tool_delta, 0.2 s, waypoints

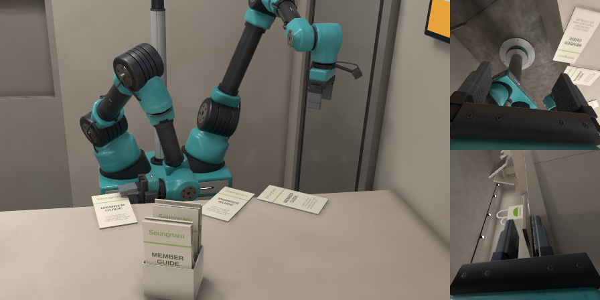R -282 729 1355, -94 0 -35, -1 100 1, 24. L 300 474 1515, 0 100 2, -46 2 -89, 94. Camera 733, 1 39 92, 100 -2 0

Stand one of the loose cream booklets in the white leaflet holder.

R500500500500499500476 L500500500
